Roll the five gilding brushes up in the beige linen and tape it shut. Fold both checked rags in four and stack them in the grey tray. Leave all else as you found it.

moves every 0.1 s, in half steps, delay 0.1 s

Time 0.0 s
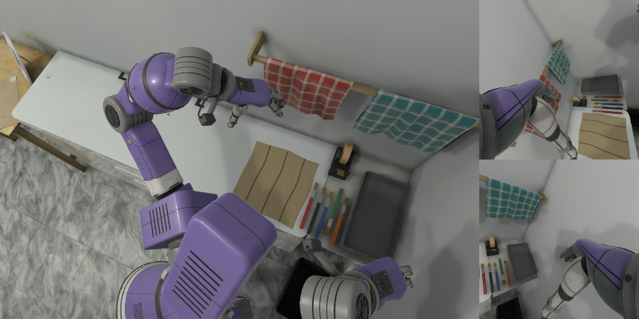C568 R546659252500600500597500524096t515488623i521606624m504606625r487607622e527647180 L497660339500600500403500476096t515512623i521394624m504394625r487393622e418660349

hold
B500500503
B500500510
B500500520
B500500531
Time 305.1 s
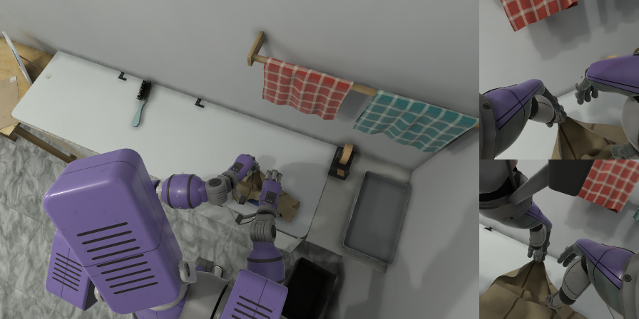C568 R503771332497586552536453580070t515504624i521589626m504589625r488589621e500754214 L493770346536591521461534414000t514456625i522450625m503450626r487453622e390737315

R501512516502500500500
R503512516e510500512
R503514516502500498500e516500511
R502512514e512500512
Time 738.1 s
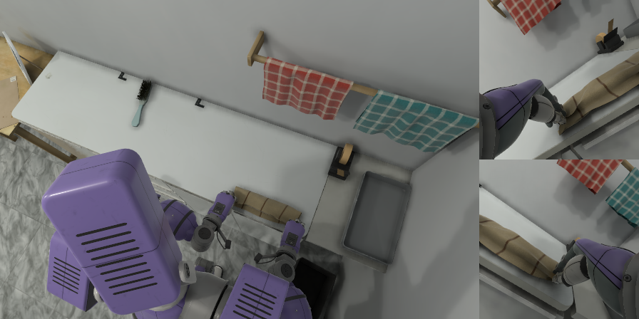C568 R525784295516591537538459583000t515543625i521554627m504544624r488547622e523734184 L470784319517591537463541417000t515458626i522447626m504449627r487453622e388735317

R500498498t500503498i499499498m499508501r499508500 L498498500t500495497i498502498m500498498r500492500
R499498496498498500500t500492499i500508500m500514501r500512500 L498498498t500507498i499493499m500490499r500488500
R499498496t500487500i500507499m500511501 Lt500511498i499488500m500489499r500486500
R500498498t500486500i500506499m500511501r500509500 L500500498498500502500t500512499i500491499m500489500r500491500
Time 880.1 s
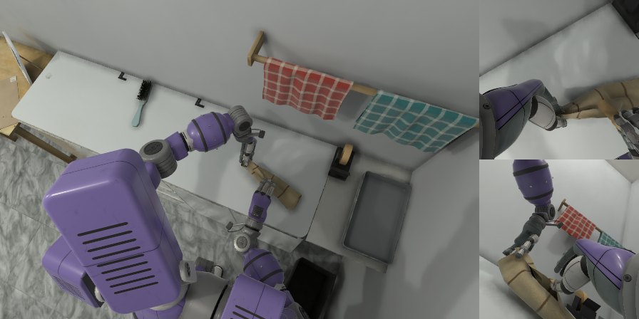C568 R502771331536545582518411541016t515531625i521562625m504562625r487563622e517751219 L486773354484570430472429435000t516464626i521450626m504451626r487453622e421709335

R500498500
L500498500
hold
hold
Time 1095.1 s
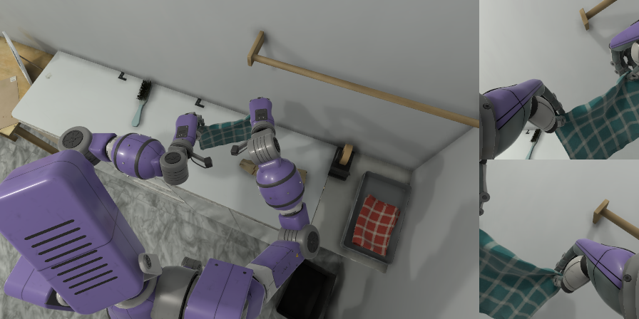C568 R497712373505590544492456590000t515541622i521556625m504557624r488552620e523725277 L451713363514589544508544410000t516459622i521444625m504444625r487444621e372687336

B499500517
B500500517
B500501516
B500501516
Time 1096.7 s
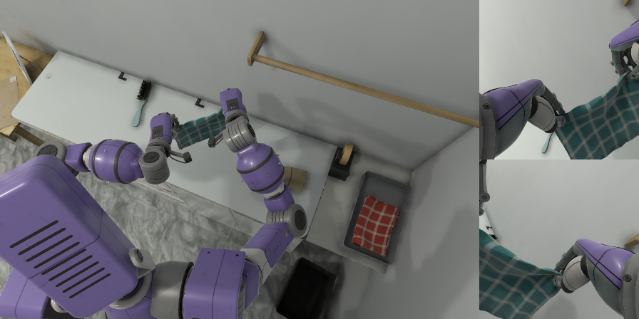C568 R476712381499590544480456588000t515541622i521556625m504557624r488552620e516725290 L432712364507589546521544413000t516459622i521444625m504444625r487444621e359687327

B500500501
hold
B500500502
B500500502
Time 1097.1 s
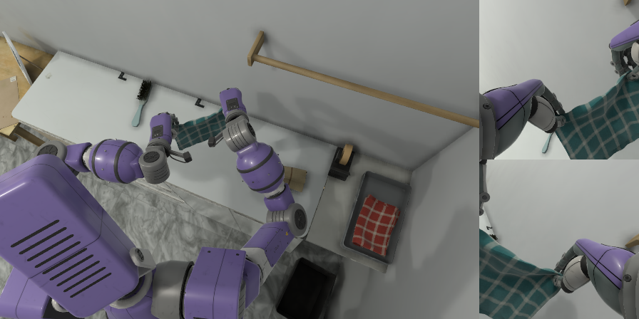C568 R476712381498590544479456588000t515541622i521556625m504557624r488552620e516725290 L432713364507589546521544413000t516459622i521444625m504444625r487444621e358687327

B500500503
B500500504
B500500504
B500500505
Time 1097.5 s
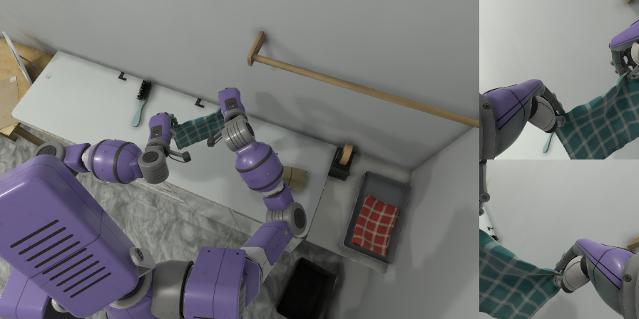C568 R474712382498590544478456587000t515541622i521556625m504557624r488552620e515725291 L430713364507589546522544413000t516459622i521444625m504444625r487444621e357687326

B500500505
B500500506
B500500506
B500500506
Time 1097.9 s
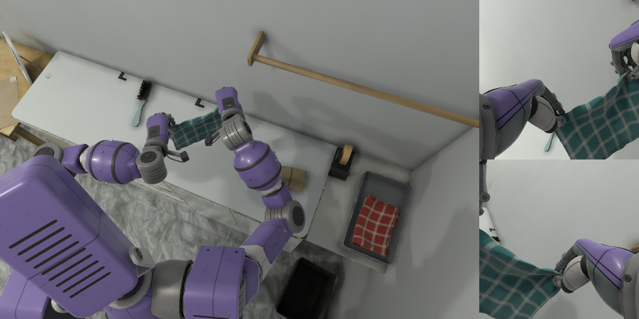C568 R472712382497590544477456587000t515541622i521556625m504557624r488552620e514725292 L428713364506589546523544413000t516459622i521444625m504444625r487444621e356687325

B500500507
B500501508
B500501508
B500500507
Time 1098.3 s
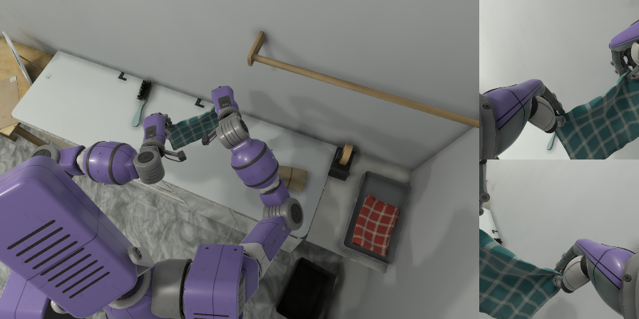C568 R469712383496590544475456586000t515541622i521556625m504557624r488552620e513725294 L425713364505589546525544414000t516459622i521444625m504444625r487444621e354687323

B499500508
B499500508
B500500509
B500500509
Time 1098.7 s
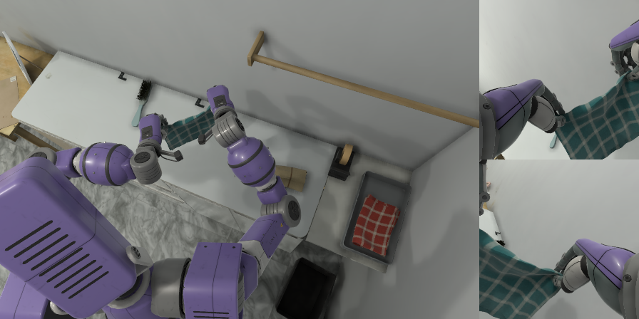C568 R465713384495590544473456586000t515541622i521556625m504557624r488552620e512725296 L423713364504589546527544414000t516459622i521444625m504444625r487444621e352687322

B500500509
B500500509
B500500509
B500500509
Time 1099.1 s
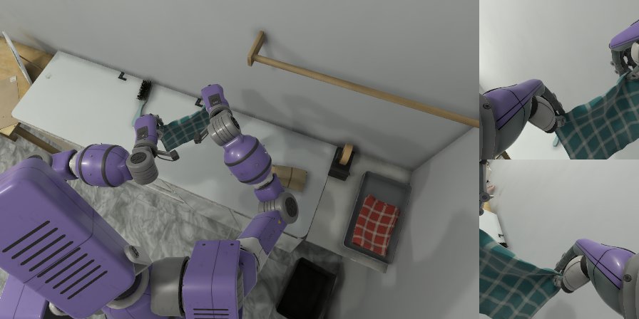C568 R461712385494590544471456585000t515541622i521556625m504557624r488552620e510725299 L419713364502589546530544415000t516459622i521444625m504444625r487444621e349687319

B500500508
B500501508
B500501509
B500500509
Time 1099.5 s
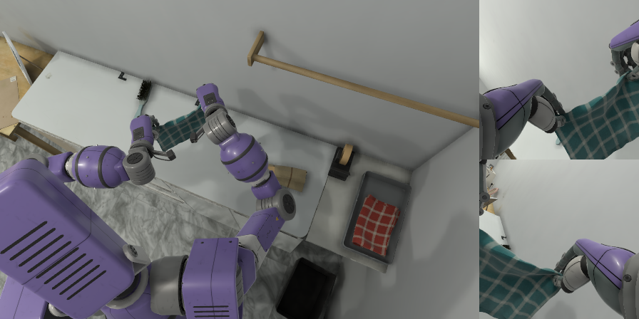C568 R457712386493590544468456584000t515541622i521556625m504557624r488552620e508725301 L415713364501589546532544416000t516459622i521444625m504444625r487444621e347687317

B500500508
B500500507
B500500507
B500500508
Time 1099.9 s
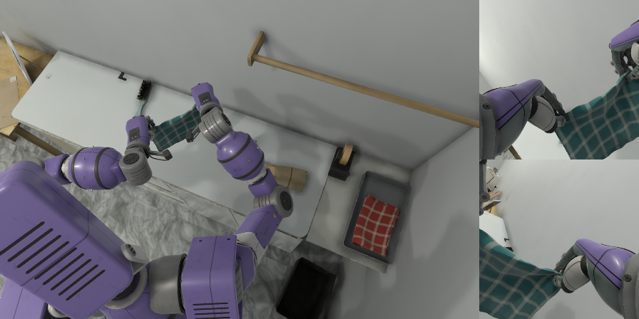C568 R453712387492590544466456583000t515541622i521556625m504557624r488552620e506725303 L412713363500589546534544417000t516459622i521444625m504444625r487444621e345687315

B500500507
B499500506
B499500506
B500500506
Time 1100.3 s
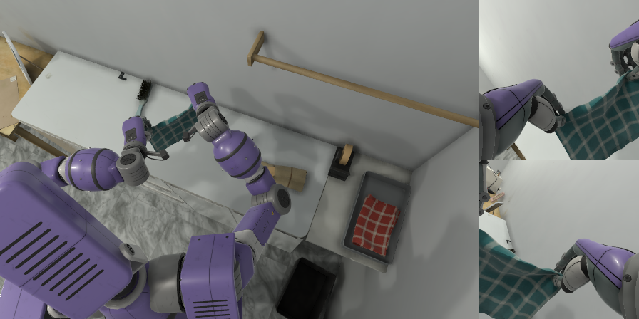C568 R450713387491590543465456583000t515541622i521556625m504557624r488552620e505725304 L409713363499589546535544417000t516459622i521444625m504444625r487444621e344687314

B500500505
B500500504
B500500504
B500500504
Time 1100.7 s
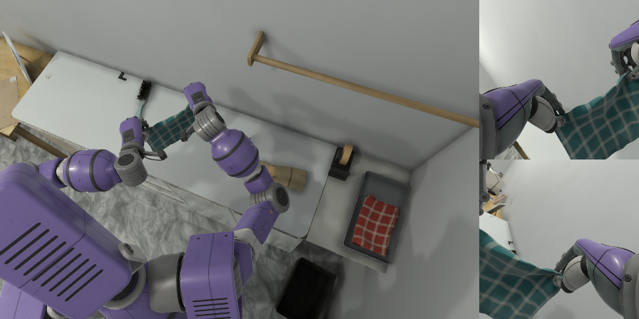C568 R448713387490590543464456582000t515541622i521556625m504557624r488552620e504725305 L407713363498589546537544418000t516459622i521444625m504444625r487444621e342687312

hold
B500500502
hold
B500500502
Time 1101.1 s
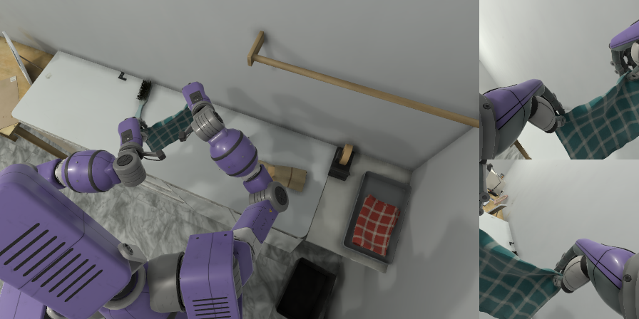C568 R446712387490590543463456582000t515541622i521556625m504557624r488552620e503725305 L406713362498589546537544418000t516459622i521444625m504444625r487444621e342687311

hold
hold
B500500501
B500500504
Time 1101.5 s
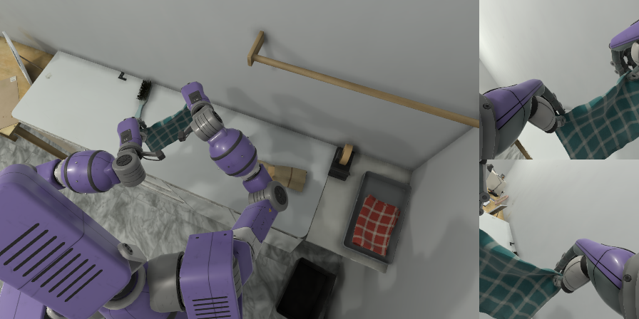C568 R446712388490590543462456582000t515541622i521556625m504557624r488552620e503725306 L406713362498589546538544418000t516459622i521444625m504444625r487444621e341687311

B500501506
B500501507
B500500508
B500500510
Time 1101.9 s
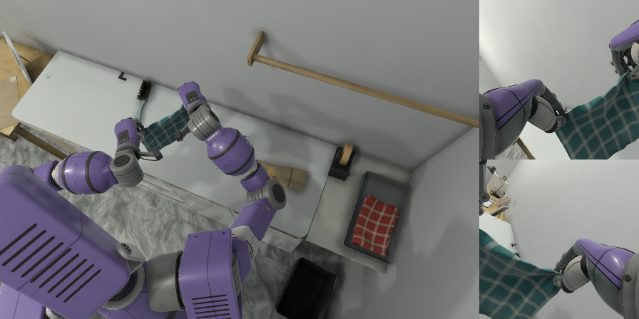C568 R442712388489590543461456581000t515541622i521556625m504557624r488552620e501725307 L403713362497589546540544419000t516459622i521444625m504444625r487444621e340687309

B500500512
B500500513
B500500514
B500500515
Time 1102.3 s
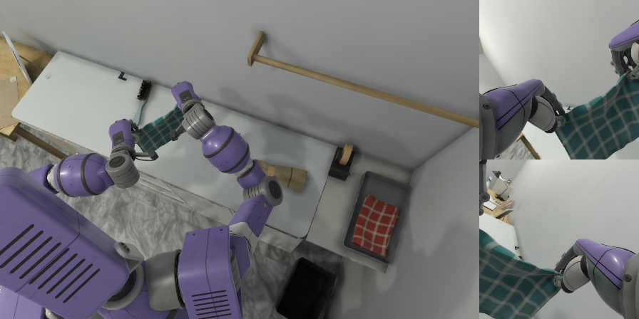C568 R436712388487590542458456579000t515541622i521556625m504557624r488552620e499725310 L398713361495589546543544421000t516459622i521444625m504444625r487444621e337687306

B499500516
B499501516
B500501516
B500500517
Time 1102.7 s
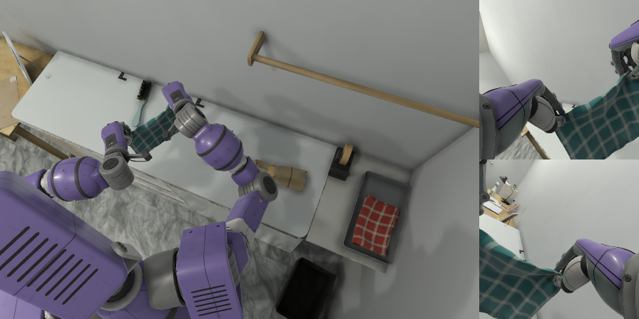C568 R430712388485590542454456577000t515541622i521556625m504557624r488552620e496725313 L393713359493589546546544423000t516459622i521444625m504444625r487444621e334687302

B500500518
B500500517
B500500517
B500501516
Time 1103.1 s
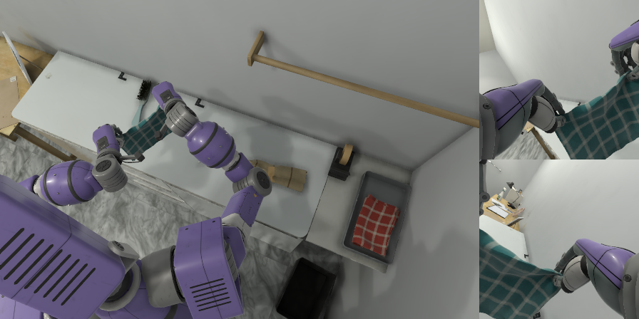C568 R421712388483590541450456575000t515541622i521556625m504557624r488552620e491725316 L386713357491589546550544425000t516459622i521444625m504444625r487444621e331687297

B500501516
B499500515
B500500496
hold
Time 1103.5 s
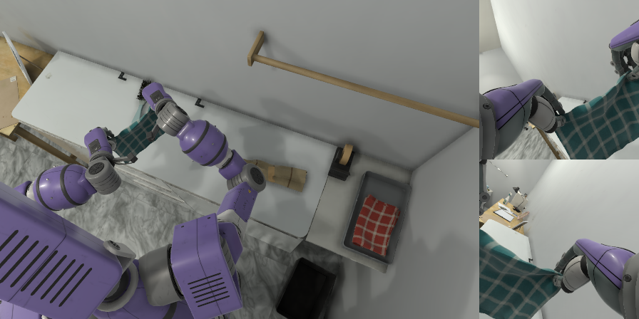C568 R416712388482590540447456573000t515541622i521556625m504557624r488552620e488725319 L381713355489589545553544427000t516459622i521444625m504444625r487444621e328687293

hold
hold
hold
hold
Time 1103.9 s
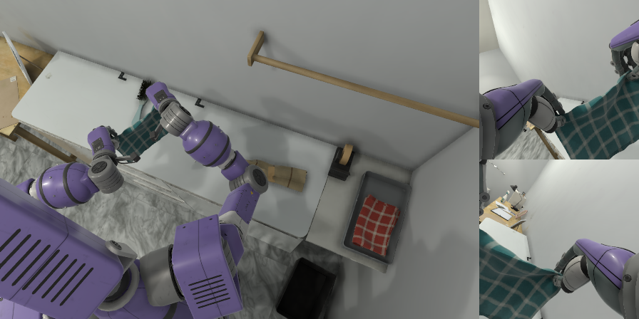C568 R417712388482590541448456574000t515541622i521556625m504557624r488552620e489725318 L383713356489589545552544427000t516459622i521444625m504444625r487444621e329687294

hold
hold
hold
hold
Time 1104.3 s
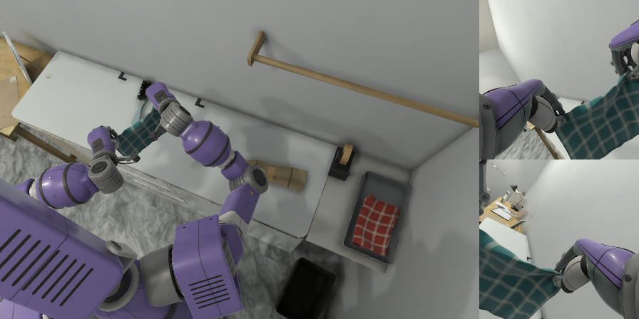C568 R417712388482590541448456574000t515541622i521556625m504557624r488552620e489725318 L383713356489589545552544427000t516459622i521444625m504444625r487444621e329687294

hold
hold
hold
hold
